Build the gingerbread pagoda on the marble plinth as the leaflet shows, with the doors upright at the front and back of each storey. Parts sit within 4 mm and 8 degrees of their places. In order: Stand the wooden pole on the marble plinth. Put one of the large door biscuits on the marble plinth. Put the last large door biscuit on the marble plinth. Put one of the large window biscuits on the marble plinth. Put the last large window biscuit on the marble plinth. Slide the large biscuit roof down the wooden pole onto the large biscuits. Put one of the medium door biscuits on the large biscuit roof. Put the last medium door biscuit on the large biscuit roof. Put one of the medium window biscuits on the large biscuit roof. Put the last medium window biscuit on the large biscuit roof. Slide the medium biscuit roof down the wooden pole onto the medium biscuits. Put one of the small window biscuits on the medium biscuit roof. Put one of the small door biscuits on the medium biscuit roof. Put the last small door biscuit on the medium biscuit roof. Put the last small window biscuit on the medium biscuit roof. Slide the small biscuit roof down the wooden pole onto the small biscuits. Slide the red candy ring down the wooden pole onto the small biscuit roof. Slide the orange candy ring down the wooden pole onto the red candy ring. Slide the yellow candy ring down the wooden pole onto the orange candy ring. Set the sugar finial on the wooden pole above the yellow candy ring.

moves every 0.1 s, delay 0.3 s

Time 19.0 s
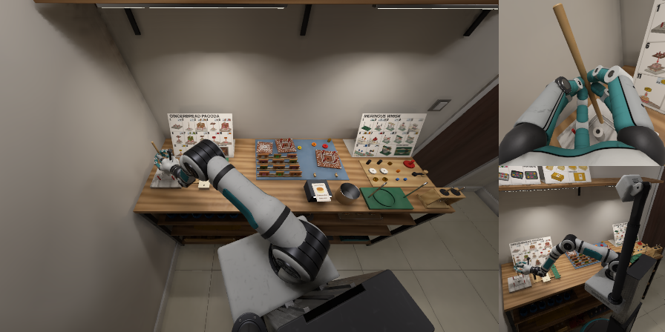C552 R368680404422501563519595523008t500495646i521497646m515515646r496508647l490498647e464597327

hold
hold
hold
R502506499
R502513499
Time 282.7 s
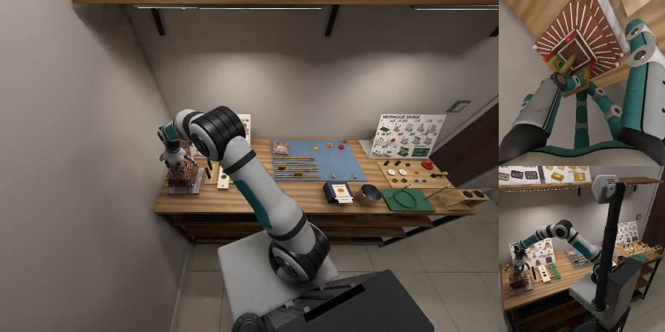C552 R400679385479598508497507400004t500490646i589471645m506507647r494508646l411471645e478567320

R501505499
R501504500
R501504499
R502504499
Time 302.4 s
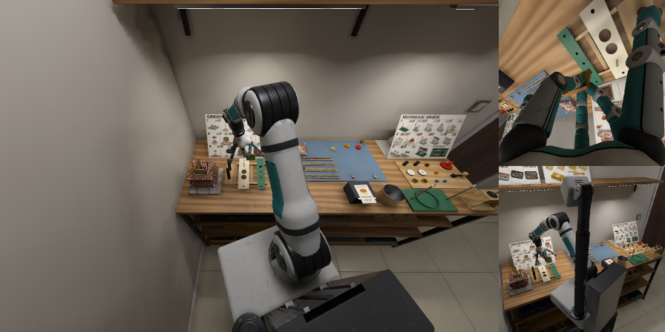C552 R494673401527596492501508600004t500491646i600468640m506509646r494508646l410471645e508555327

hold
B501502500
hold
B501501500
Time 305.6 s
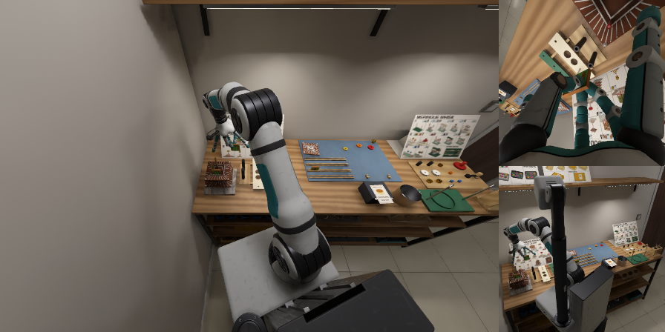C552 R467661408526596490509508599004t500491645i600468640m506509646r495508646l410471645e496564331

R476520486501496501500
R481517488
R490510492500499500500
R497503497t501517489m489488490l501500500
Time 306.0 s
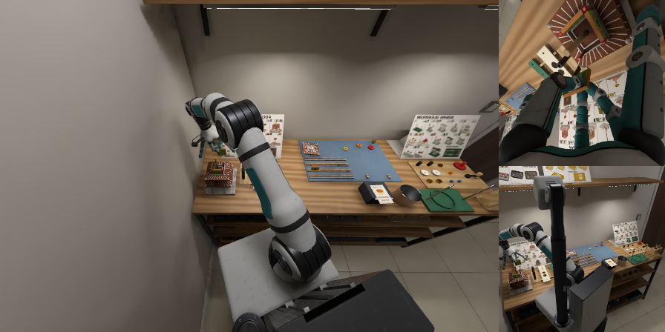C552 R451669404527596492503508600004t500491645i600468640m506509646r495508646l410471645e488570331

hold
R502499499500500501500
hold
hold
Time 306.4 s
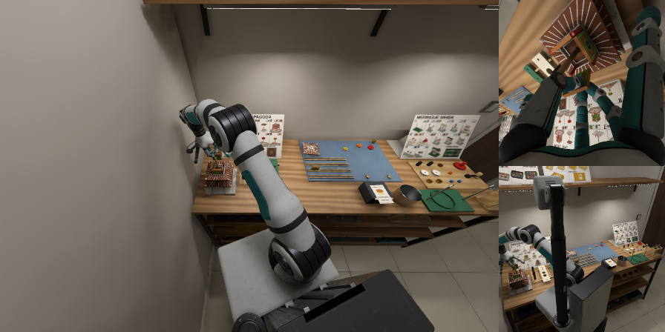C552 R447673401528596492501508600004t500491645i600468640m506509646r495508646l411471645e486571331

hold
R502501499
R502503498501500499500
R502504498
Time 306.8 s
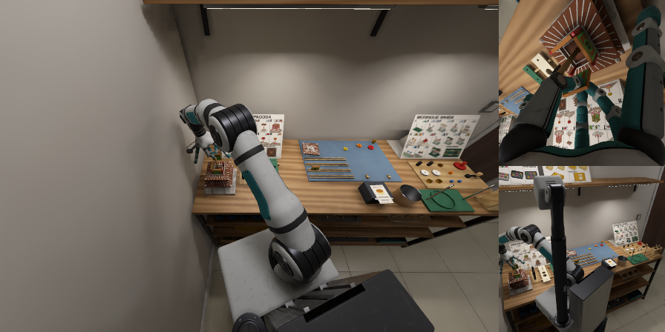C552 R447673401527596492501508600004t500491646i600468640m506509646r495509646l411471645e486571331

R501503498
R501502499
R501501499
hold
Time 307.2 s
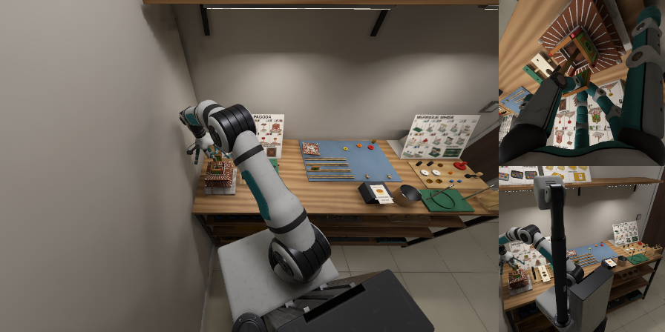C552 R447675401528596493501507600004t500491646i600468640m506509646r495509646l411471645e486571331

R501500499
R500501500
R501503500
R502504499
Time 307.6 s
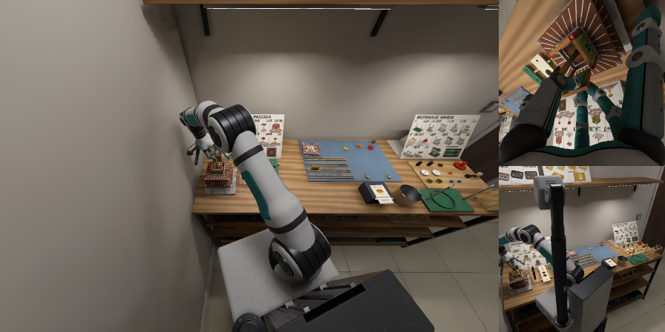C552 R447676401528596493501507600004t500491646i600468640m506509646r495509646l411471645e486572331

R503504499500500502500
R503504499500501503500
R503503499500501504500
R503504499
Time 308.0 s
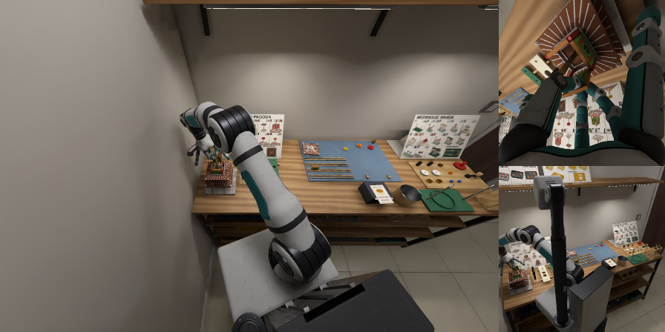C552 R447678401527596493501507600004t500491646i600468640m506509646r495509646l411471645e486572332

R502505499
R502506499500500501500
R502505500
R502504500
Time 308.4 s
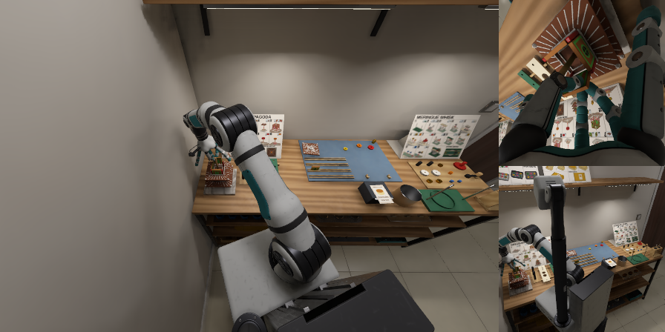C552 R448680401524597493502507600004t500491645i600468640m506509646r495509646l411471645e486572332

R502504499
R501505499t501516489m488488490
R501505499t501516489
Rt501516489
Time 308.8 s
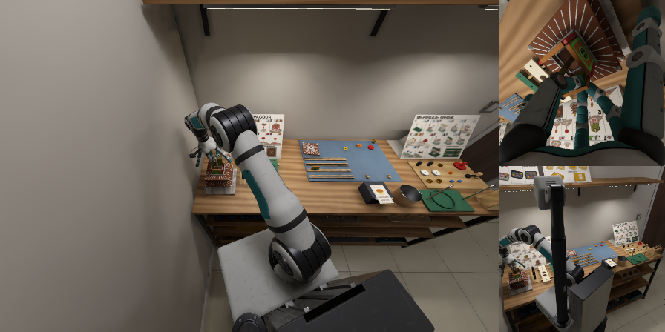C552 R448683401523597493502507600004t500491645i600468640m506509646r495509646l411471645e486573333

R502500500t501516489
Rt501516489
Rt501516489
Rt501516489
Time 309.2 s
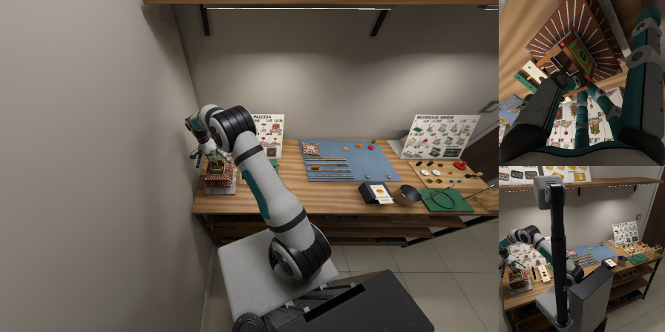C552 R448684401523597493502507600004t500491645i600468640m506509646r495509646l411471645e486573333

R501501499500500501500t501516489
R501503499t501516489r512486488
R502504499501500501500t501516489
R502504499501500502500t501516489
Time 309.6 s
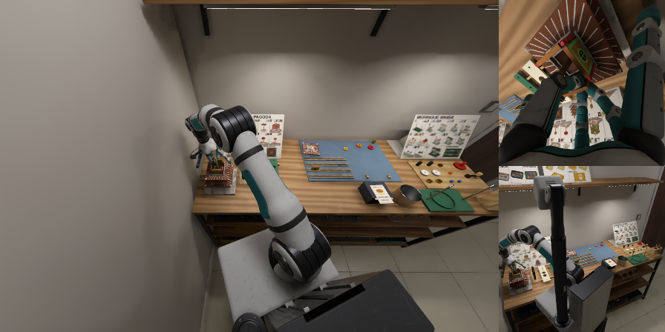C552 R448685401522597493502507600004t500491645i600468640m506509646r495509646l411471645e486573333

R502504499t501516489
R501499500500500499500t501516489
R501499499t501516489
Rt501516489
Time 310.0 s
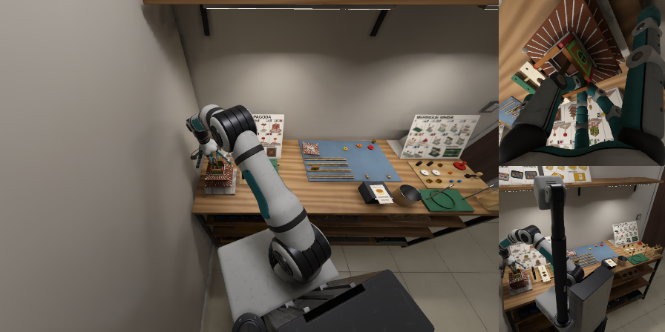C552 R447685401520598494502506600004t500491645i600468640m506509646r494508646l411471645e486573333

Rt501516489
Rt501516489
Rt501516489
R501499499t501516489
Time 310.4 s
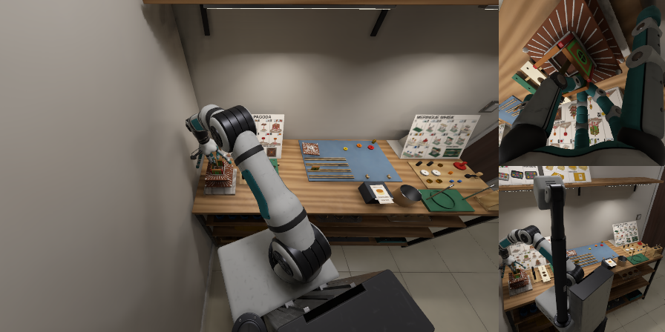C552 R448685401522597493502506600004t500491645i600468640m506509646r494509646l411471645e486573333

R501496499t501516489
R501493499t501516489
Rt501516489
Rt501516489
Rt501516489
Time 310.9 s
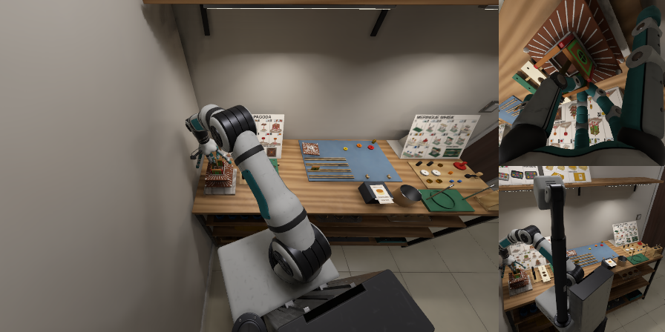C552 R448684401522597493502506600004t500491645i600468640m506509646r494509646l411471645e486573333

Rt501516489
Rt501516489
R502499499500498500500t501516489
R502500499500497501500t501516490
R502501500t501516490
R502502500t501516489
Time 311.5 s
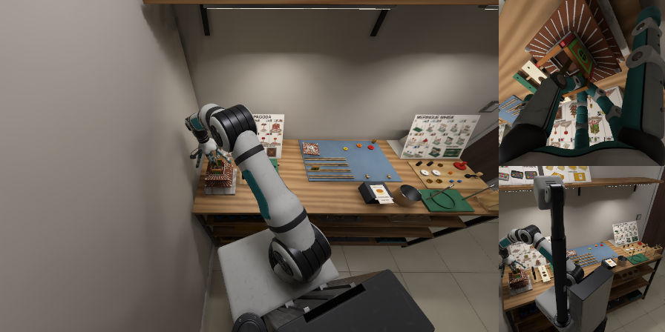C552 R448684400522597494501506600004t500491645i600468640m506509646r494509646l411471645e486572332

Rt501516489
Rt501516489
Rt501516489
Rt501516489
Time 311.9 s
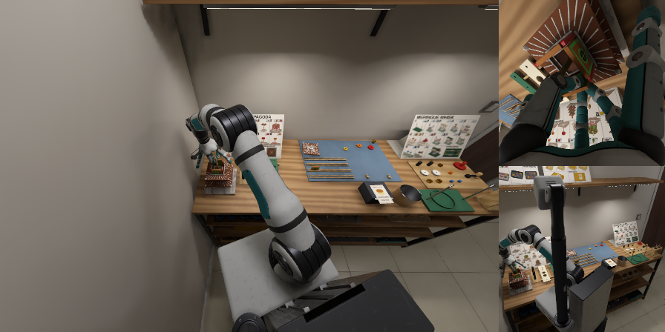C552 R448685401521598494499506600004t500491645i600468640m506509646r494509646l411471645e487572333

Rt501516489
R501501500t501516489
R501504500t501516489
R502505499501500501500t501516489
R502505499t501515490
R501499499500500500500t501515490
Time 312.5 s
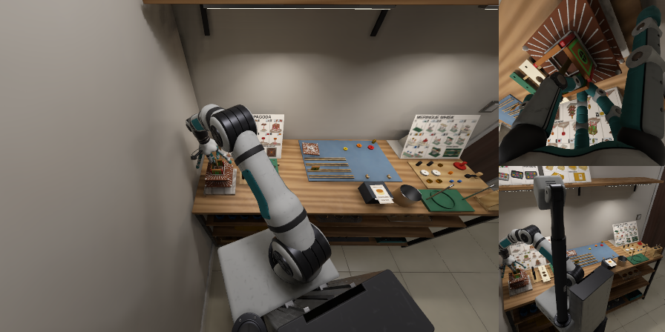C552 R448685401521598494499506600004t500491645i600468640m506509646r494509646l411471645e486573333

Rt501515490
Rt501515490
Rt501515490m489487489
Rt501515490
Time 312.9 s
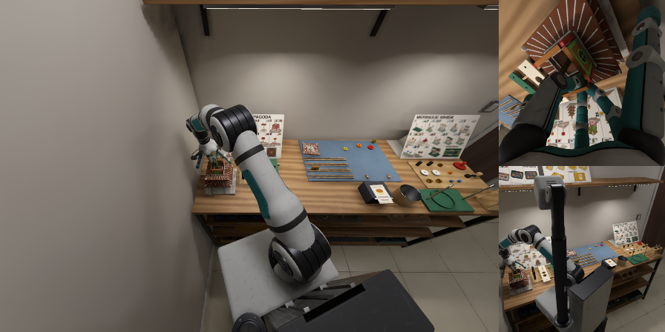C552 R447685401521598495499506600004t500491645i600468640m506509646r494509646l411471645e486573333

Rt501515490
R501499499t501515490
R501496499t501515490
R501494499t501515490
